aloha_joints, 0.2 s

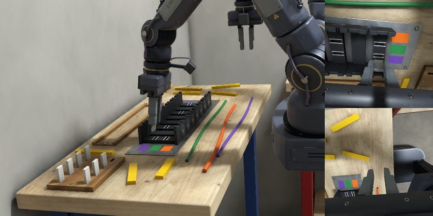R joints 10 -8 -8 117 -22 66 -99, 297 -361 172, 0 0 -100, -100 2 0, 20. L joints -20 32 -11 106 -27 43 28, 468 162 66, 12 5 -99, 1 100 5, 19. Torso joints 504. Base. Camera 42 1360 421, 31 -92 -25, -95 -30 -8
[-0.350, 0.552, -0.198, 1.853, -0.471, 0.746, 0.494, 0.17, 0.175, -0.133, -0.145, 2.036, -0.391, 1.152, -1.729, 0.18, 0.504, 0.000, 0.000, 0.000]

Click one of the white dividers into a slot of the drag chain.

[-0.344, 0.566, -0.205, 1.862, -0.476, 0.720, 0.500, 0.00, 0.175, -0.132, -0.145, 2.035, -0.391, 1.153, -1.729, 0.18, 0.504, 0.000, 0.000, 0.000]
